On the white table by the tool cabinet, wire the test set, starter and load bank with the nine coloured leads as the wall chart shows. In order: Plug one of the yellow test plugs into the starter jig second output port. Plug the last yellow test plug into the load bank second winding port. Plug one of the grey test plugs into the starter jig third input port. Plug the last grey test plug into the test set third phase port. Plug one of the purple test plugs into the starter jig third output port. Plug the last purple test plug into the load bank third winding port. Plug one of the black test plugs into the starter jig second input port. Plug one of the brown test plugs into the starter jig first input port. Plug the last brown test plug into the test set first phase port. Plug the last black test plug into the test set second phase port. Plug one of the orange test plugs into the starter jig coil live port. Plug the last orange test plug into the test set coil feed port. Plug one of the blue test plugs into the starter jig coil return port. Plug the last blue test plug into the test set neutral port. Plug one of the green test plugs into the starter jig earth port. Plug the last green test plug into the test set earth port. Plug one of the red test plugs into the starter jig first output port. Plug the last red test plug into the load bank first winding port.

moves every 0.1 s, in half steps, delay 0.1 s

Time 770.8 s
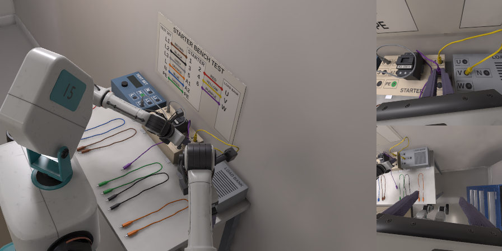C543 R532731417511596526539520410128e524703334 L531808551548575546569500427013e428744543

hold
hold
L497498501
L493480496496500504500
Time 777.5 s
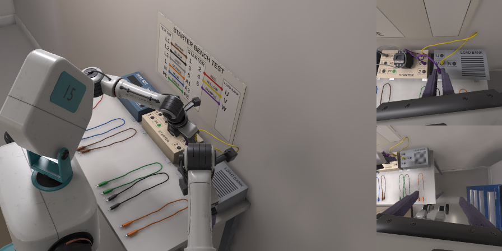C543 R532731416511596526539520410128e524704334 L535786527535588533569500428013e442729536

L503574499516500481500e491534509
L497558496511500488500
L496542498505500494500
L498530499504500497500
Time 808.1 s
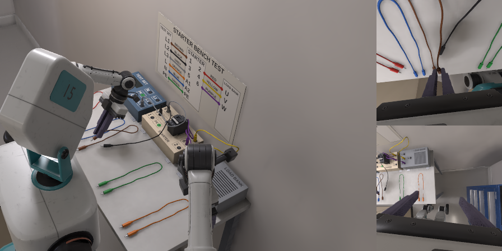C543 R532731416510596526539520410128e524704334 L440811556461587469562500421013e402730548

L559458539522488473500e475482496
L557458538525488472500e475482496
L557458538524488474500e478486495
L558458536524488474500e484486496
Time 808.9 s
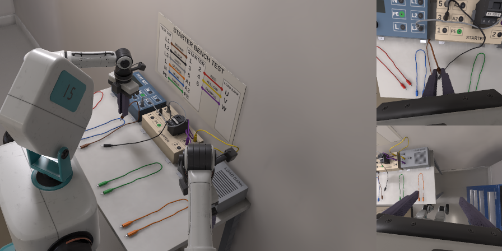C543 R532731417510596526539520410128e524704334 L465793572501600501574500433013e394724547

L559466534527488478500
L559466534527490478500
L559470534529490479500e505488498
L560476532529488479500e510488498
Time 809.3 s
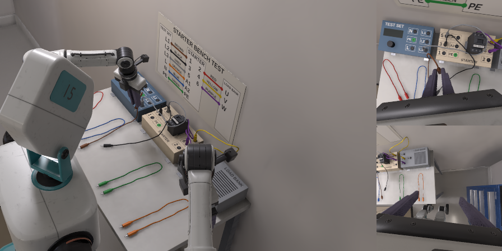C543 R532731417510596526539520410128e524704334 L478786579517596522580500439013e394722547

L560496532529488479500e513496500
L554518530530488480500
L534548517530490481500
L513570502526492484500
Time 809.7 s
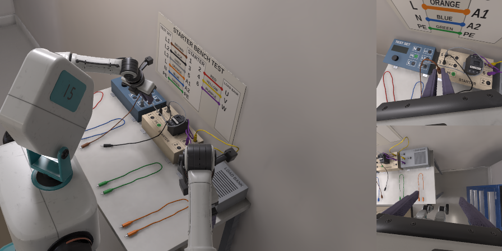C543 R532731417511596526539520410128e524704334 L490787586527585544585500447013e397721547

L499570497520494488500
L497556496513496491500
L499542497
L500528500501498498500
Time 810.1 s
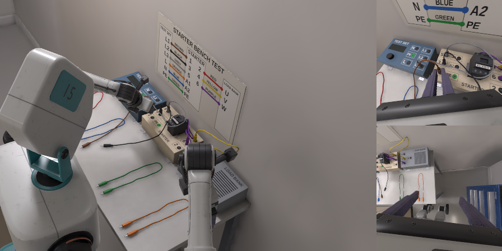C543 R532731417510596526539520410128e524704334 L491800585532576556587500451013e397727548

L502516501e504514502
L503508504
L505504507
L510500507
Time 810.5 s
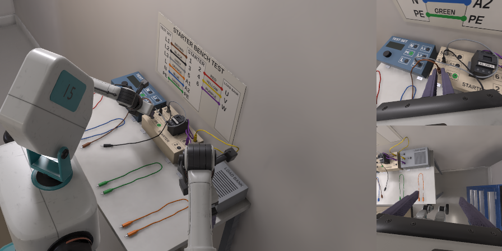C543 R532731417511596526539520410128e524703334 L491804586532576556587500451013e398730548

L509500505
L507500504
L504502502
L500504500
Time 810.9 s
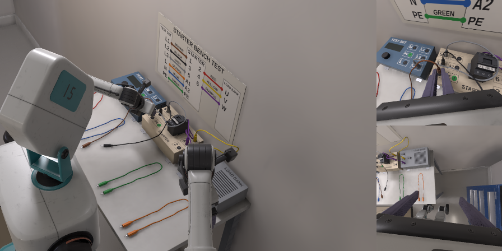C543 R532731417511596526539520410128e524703334 L493804587532576556587500451013e400730548

L498512499
L498516499
L498514499
L498510499499500502500
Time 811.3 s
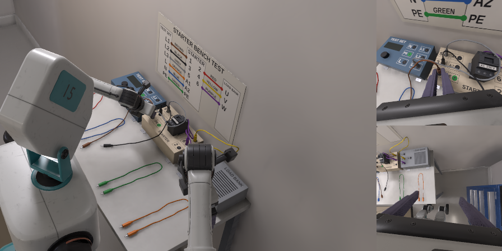C543 R532731416511596526539520410128e524703334 L493805587532576557587500451013e400730548

hold
hold
L498514499496500503500
L496524500
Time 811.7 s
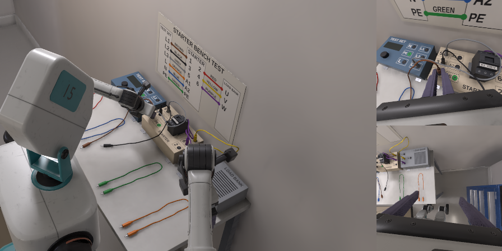C543 R532731416511596526539520410128e524704334 L493806587532576557587500451013e400731548

L494534499496500504500
L491542500493500505500
L489540499
L489534499
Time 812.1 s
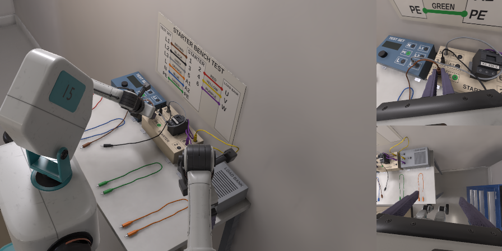C543 R532731416511596526539520410128e524703334 L493808587532576557587500451013e401731548

L492524498496498504500
L496512498496498503500
L498504499497500501500
L500498500
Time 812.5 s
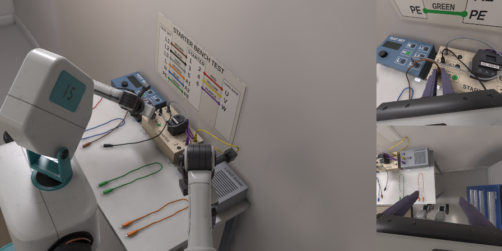C543 R532731416510596526539520410128e524704334 L493808587532575557587500451013e401732548

L500498500500500500500
hold
hold
L500498500500500500510
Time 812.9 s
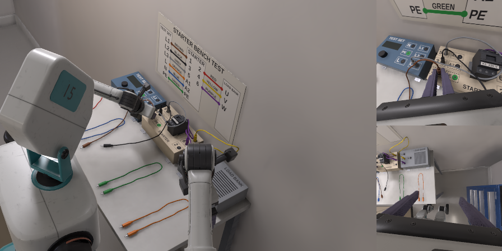C543 R532731417510596526539520410128e524704334 L493808587532575557587500451013e400732548

L500498500500500500506
hold
hold
L498496499499500502500e503490499
L496480494496500504500
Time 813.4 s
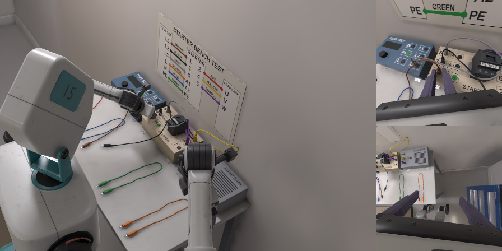C543 R532731417511596526539520410128e524703334 L493807587532575557587500451019e400732548

L491460487490502506500
L483442480481506511500
L473432478475508514500
L458440481471508517500
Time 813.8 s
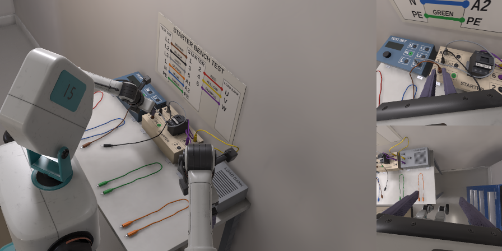C543 R532731417510596526539520410128e524703334 L491799584530581550586500449019e398728548

L442460486470508520500
L431492490469510522500
L427522490469510522503
L427540485469508522500e489504499
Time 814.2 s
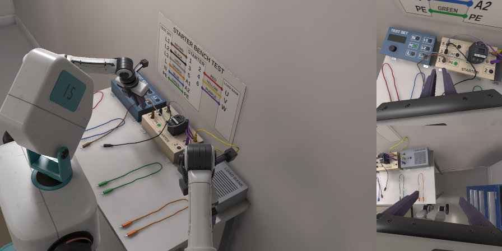C543 R532731416510596526539520410128e524703334 L479791581520594529582500443019e392725547

L430546478469508522500
L435546474470510523500
L433548473471510526500
L434546471471508526500
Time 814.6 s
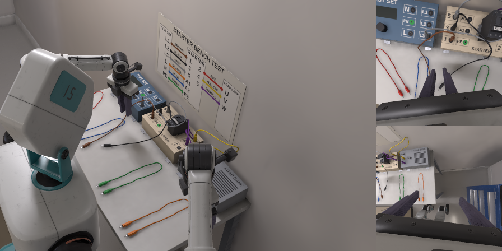C543 R532731416510596526539520410128e524704334 L464800577505600505578499438022e390727547

L434546471472508524500
L434546471472510524500
L434546471473510527500e523508503
L437544473474508525500
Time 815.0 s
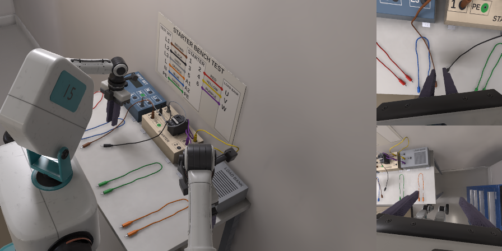C543 R532731416511596526539520410128e524704334 L450810570487598484574499433022e393730548

L443538476477508524500
L456530480481506520500
L472520488488504514500
L486510493494502508500
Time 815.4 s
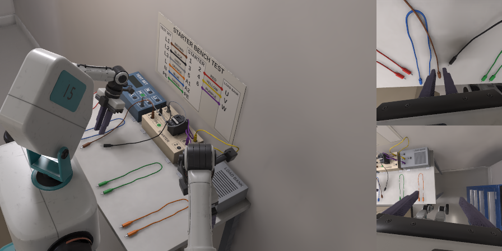C543 R532731417511596526539520410128e524704334 L437819565468589468570500428022e399734549

hold
hold
hold
L483502485492500507500
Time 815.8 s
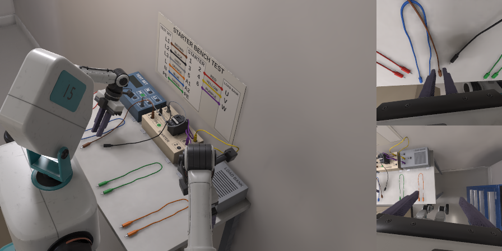C543 R532731417511596526539520410128e524704334 L436819564465588466569500428022e400734549

L464504469485500517500
L459512461479498523500
L465520467477498524500
L477528479477498524500
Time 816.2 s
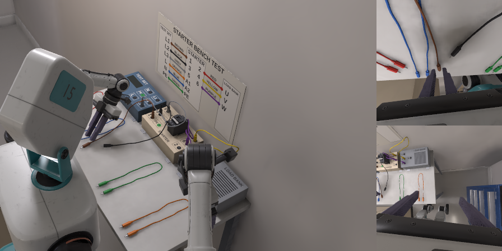C543 R532731416511596526539520410128e524704334 L429821558455578456570500429022e402736549

L489530490481500520500
L497526496487500512500
L501518498495500506500
L500508500499500502500
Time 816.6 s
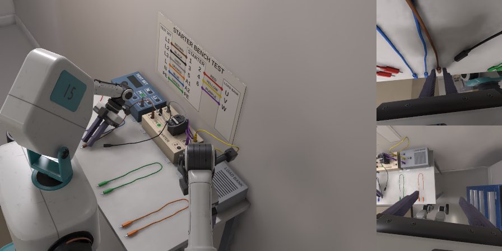C543 R532731417511596526539520410128e524704334 L426827556446565447570500429022e414745547

hold
hold
L500500500500500500478
hold
hold
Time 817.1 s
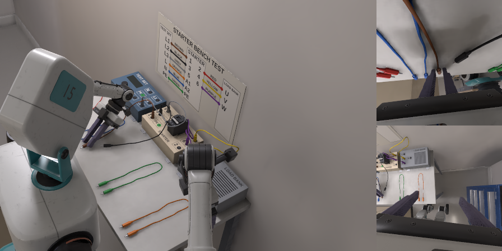C543 R532731417511596526539520410128e524704334 L427827555446565447570500429022e415746547

hold
hold
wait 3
L503482504505500494500e481472506
L509464509513502488500
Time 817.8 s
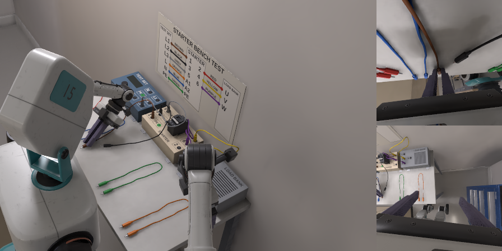C543 R532731417510596526539520410128e524704334 L427827555446565447570500429013e415746547

L521450520519502480500
L537444534521504477500
L550444548522504475500
L560448555523504476500
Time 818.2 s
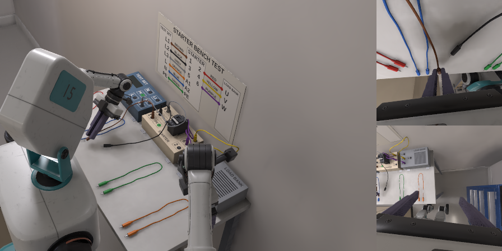C543 R532731416511596526539520410128e524704334 L431818560455578457569500427013e406736548

L562450558524504474500
L564452559524504474500e500466496
L562452560524502474500
L562452558524504474500
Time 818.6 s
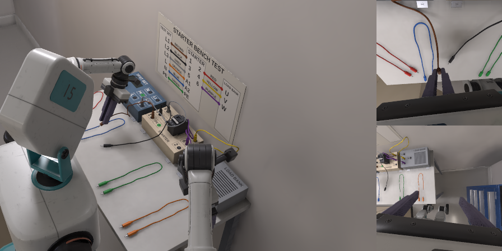C543 R532731417510596526539520410128e524704334 L444807572470592473567500425013e405729548

L562452558522504473500
L562452558523504471500
L560456559523504471500
L561458557522504473500
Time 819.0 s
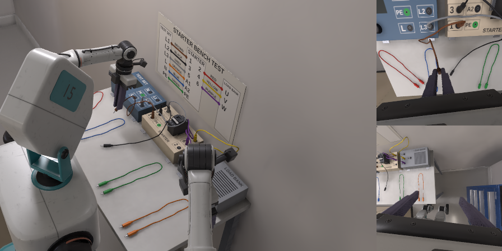C543 R532731417511596526539520410128e524703334 L460795587492599492564499423013e405724547

L563462557522502473500e504484496
L565466557525502472500
L567470558523504471500
L567476558523504471500
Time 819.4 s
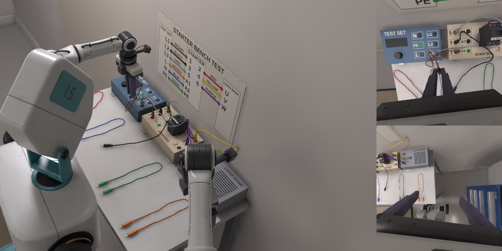C543 R532731416510596525539520410128e524704334 L472788598509599507563500422013e406722547

L569486559523504471500
L570494557522504471500
L569506555522504471500
L566520551522504471500e504522502
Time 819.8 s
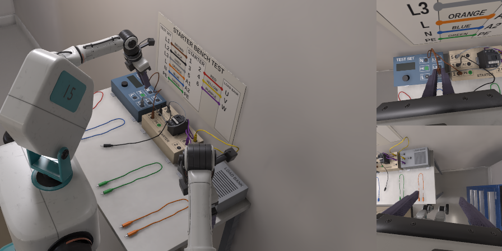C543 R532731416511596526539520410128e524704334 L487784610530593522560500420013e409725547

L545548536521504472500e479528505
L521572517520502474500
L504574504515502479500
L499560497510502485500
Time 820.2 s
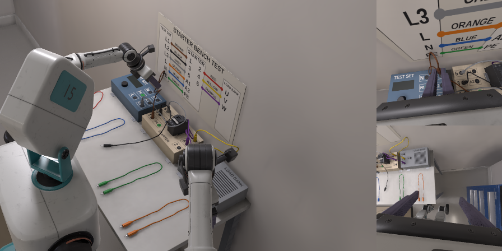C543 R532731416510596526539520410128e524704334 L497793618548580535558500419013e405731548

L497542496
L497530496501500498500
L498520499
L498516499
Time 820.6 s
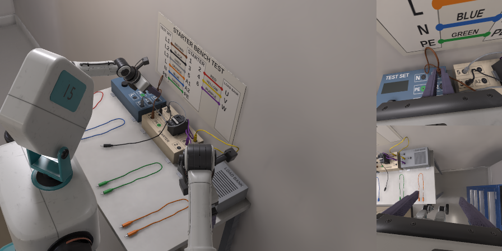C543 R532731416510596526539520410128e524704334 L496803618554575538557500418013e401736549

L500516500
L498518499
L498514499
hold
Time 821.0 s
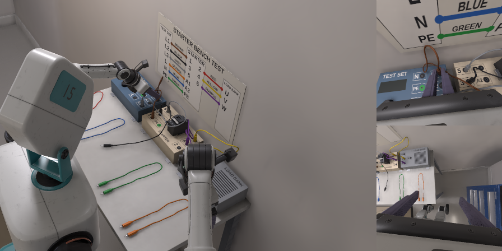C543 R532731416511596526539520410128e524704334 L496806618555574539558500418013e401737549

hold
L497522501496500504500
L496534500
L492542498496500507500
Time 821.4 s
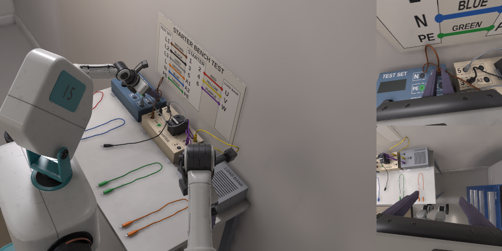C543 R532731416511596526539520410128e524704334 L496807618554575538558500418013e402737549

L489552499495502511500
L487552498
L488540496
L492528498496500507500
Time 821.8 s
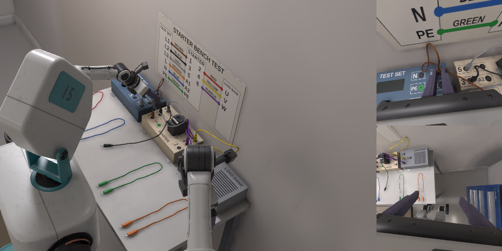C543 R532731416511596526539520410128e524704334 L496809618555575537557500418013e403739549

L496514498498500504500
L498504499499500502500e497490501
L501496498500500500500
L501494498
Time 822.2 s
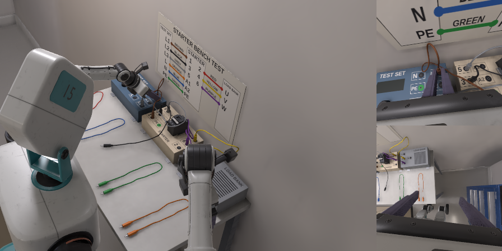C543 R532731417510596526539520410128e524703334 L496809618555575538557500418013e402737549

hold
hold
L500498500
hold
hold
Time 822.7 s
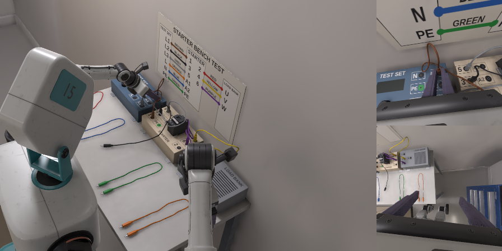C543 R532731417510596525539520410128e524703334 L496809618555575538557500418013e402737549

hold
L500500500
hold
hold
hold
L500500500500500500510
L500500500500500500506
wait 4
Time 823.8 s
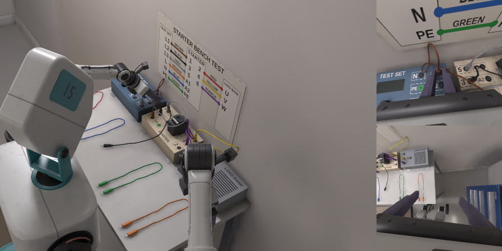C543 R532731416511596526539520410128e524703334 L496808618555575538557500418019e402737549

L498496499
L494476495497502505500
L486454488493504510500
L480436481489508517500
L472430475486512524500
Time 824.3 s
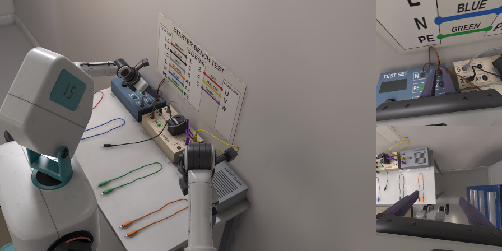C543 R532731417510596526539520410128e524703334 L495803617552578535556500417019e401735549

L466438461484512528500
L462454447483512529500
L458476436483514529500e506468496
L456494431485514530503
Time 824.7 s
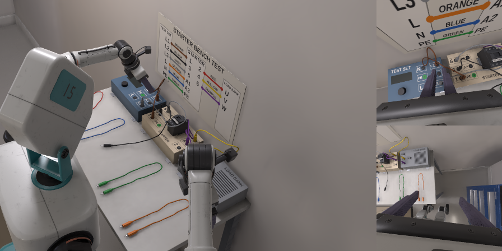C543 R532731416510596526539520410128e524703334 L488790609539589522548500413019e402729548

L456508428484514532500
L458518427484512532500
L462528429486512531500
L464536430488514532500
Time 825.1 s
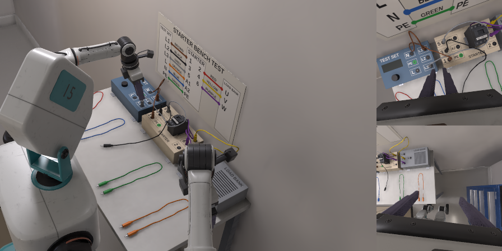C543 R532731416510596526539520410128e524703334 L479791594519598508539500408022e402725548

L466542434488514532500
L470546436488514532500
L472552436488512532500
L472554439490512533500e544508497
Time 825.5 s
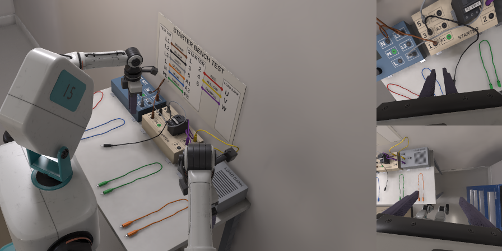C543 R532731417511596526539520410128e524703334 L471800579496600499530500405022e406726548

L473554442492512534500e546506494
L476552441493514532500e550512494
L475552443493514532500e551518492
L477546448494512530500
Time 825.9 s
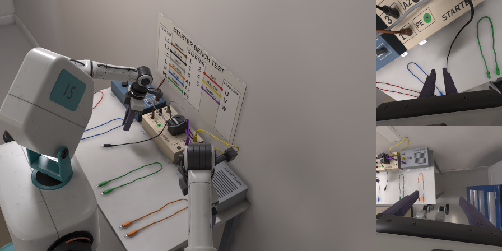C543 R532731417511596526539520410128e524703334 L466811566471596495520501402022e416728547

L483534462495508524500
L490522475496506516500
L495510488498504508500
hold
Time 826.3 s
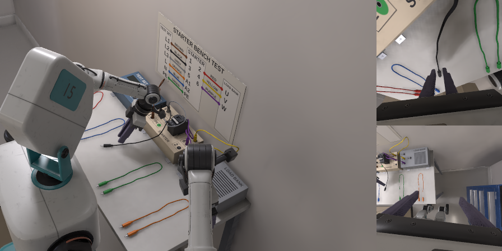C543 R532731417511596525539520410128e524703334 L462819557454588494513500401022e425732545

L500500500
hold
L496500500501500503500
L473502500499498511500
L451506500497498519500
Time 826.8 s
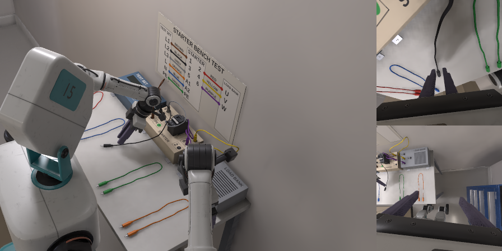C543 R532731417510596526539520410128e524703334 L461819557452588494512500401022e426732544

L444514501495500522500
L448522501497500523500
L467528499497498523500
L487530500498498521500
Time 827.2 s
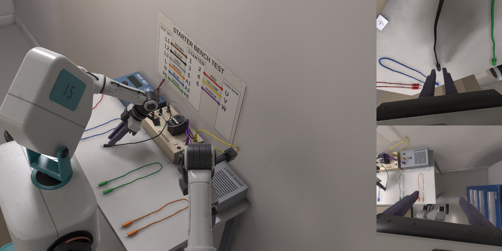C543 R532731417511596526539520410128e524703334 L450822557439579492513500401022e426736544

L496524498497500514500
L498516499
L500508500
L500502500502500501500
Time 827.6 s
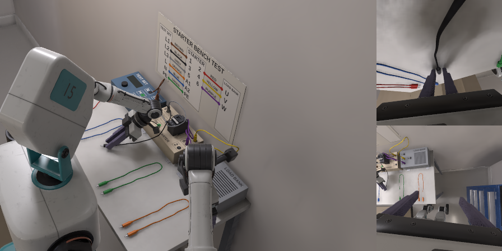C543 R532731417510596526539520410128e524703334 L448827557431572490514499401022e433742542

hold
L502500501500500500478
hold
L500500500
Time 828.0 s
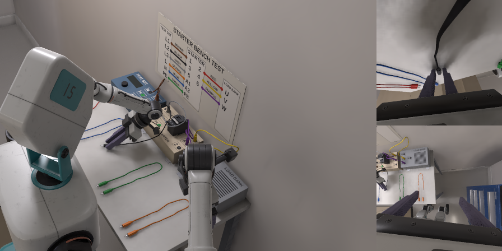C543 R532731417510596526539520410128e524703334 L448828557431571490514500401022e434742541

hold
hold
hold
hold
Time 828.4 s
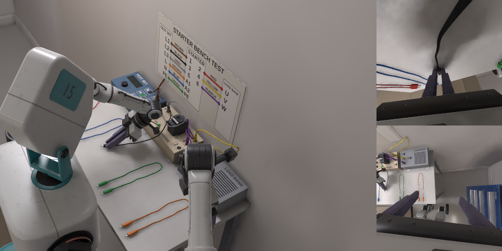C543 R532731417510596526539520410128e524703334 L448828557431572490514500401013e433742541

hold
L502482505501494494500e487480507
L504464511502488487500e470464514
L510454521505482482500
L516454530505478478500
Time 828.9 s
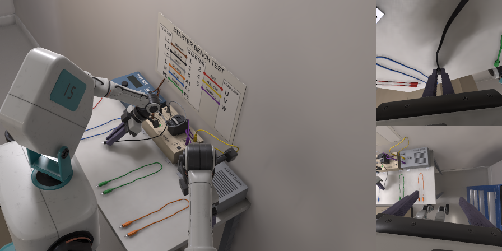C543 R532731416510596526539520410128e524703334 L449821559438577486522500402013e428736544

L521456538505476476500
L523460543508474475500
L523464543510474476500
L523464543512474477500
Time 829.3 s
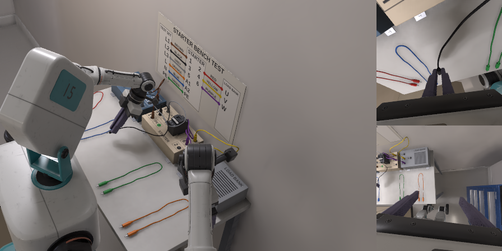C543 R532731417510596526539520410128e524703334 L454813567454587481538500407013e422733546

L523466543512476477500
L523466543513476478500
L523464543515474479500
L522464540515474479500
